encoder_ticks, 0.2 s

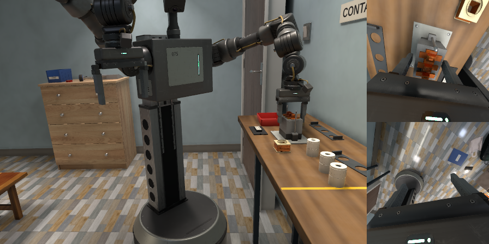R joints -23 136 20 106 -66 37 131, 448 -473 1064, 0 0 -100, 0 -100 0, 110. L joints 108 14 -118 86 -68 19 -62, 577 146 895, 0 0 -100, -69 -73 0, 74. Torso joints 660. Base. Camera 1037 -747 1160, -76 60 -27, 63 78 -5
1791,3594,2270,3252,1294,2466,3540,110,3279,2206,709,3025,1273,2268,1344,74,660,0,0,2048

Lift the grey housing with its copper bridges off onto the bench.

1791,3594,2270,3252,1294,2466,3540,110,3279,2206,710,3027,1273,2268,1344,34,660,0,0,2048
